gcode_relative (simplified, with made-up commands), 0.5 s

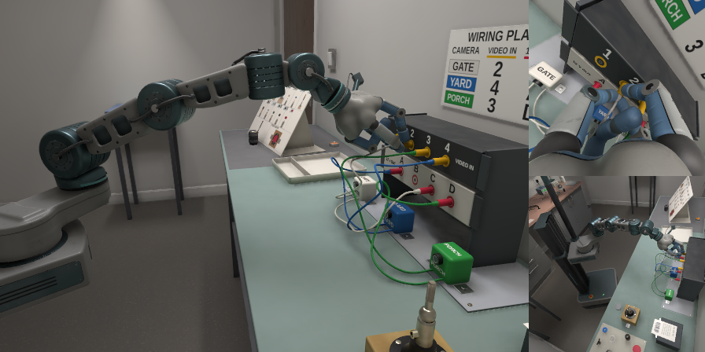R 741 -399 184, 69 -38 -62, -48 -87 0, 1, tips 0 -10 157, 23 0 158, 0 10 158, 24 0 98. Base. Camera 63 -824 393, 57 75 -34, 79 -61 -3

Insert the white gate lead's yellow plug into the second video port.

G91 G1 X5.3 Y-4.1 Z-0.7 A0.0 B0.0 C0.0 S0.2
M100 (thumb) 0.0 -1.5 2.4
M100 (middle) 0.0 0.2 -0.1
